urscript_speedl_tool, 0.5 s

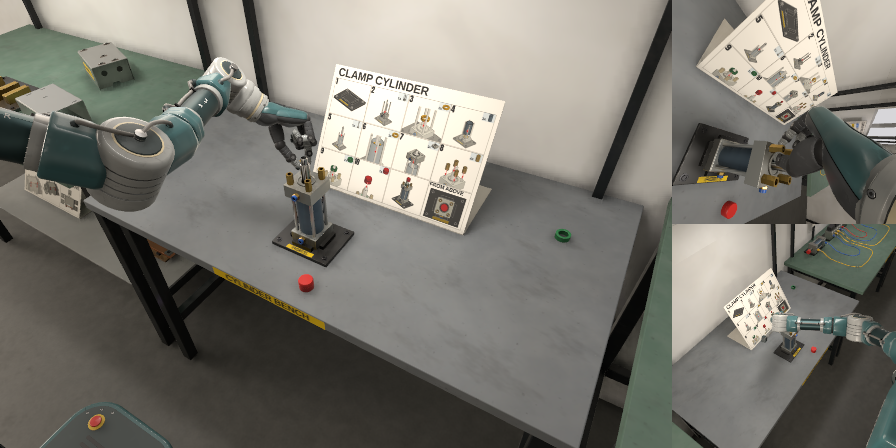R -102 574 828, 29 87 -41, 81 0 58, 1, tips 15 34 124, 16 58 125, 7 43 71, -10 40 63, -21 39 57. Base. Camera 771, -4 67 74, 100 6 0

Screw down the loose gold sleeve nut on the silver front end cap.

speedl(in_tool([-0.002, 0.003, 0.000, 0.43, 0.00, 0.74]), a=5)
rq_move(255)
set_thumb([0.000, 0.000, 0.000])
set_index([0.000, 0.000, 0.000])
set_middle([0.001, 0.000, -0.010])
set_ring([0.001, 0.001, -0.009])
set_little([-0.001, 0.000, -0.006])
set_base([0.000, 0.000, 0.000])
